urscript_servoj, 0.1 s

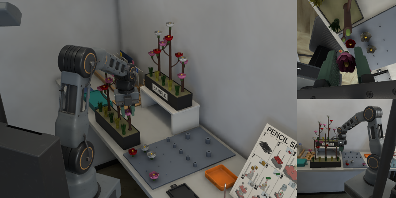R joints 1 11 114 0 55 -36, 452 -6 990, 0 -1 -100, 58 -82 0, 29. Torso joints 477. Camera -777 -683 1816, 79 37 -48, 41 -91 -3
servoj([0.0124, 0.1956, 1.9862, -0.0061, 0.9646, -0.6260])
rq_move(177)
set_torso([0.477])

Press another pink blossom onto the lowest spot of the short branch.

servoj([-0.0124, 0.2304, 1.9499, -0.0024, 0.9632, -0.6032])
rq_move(186)
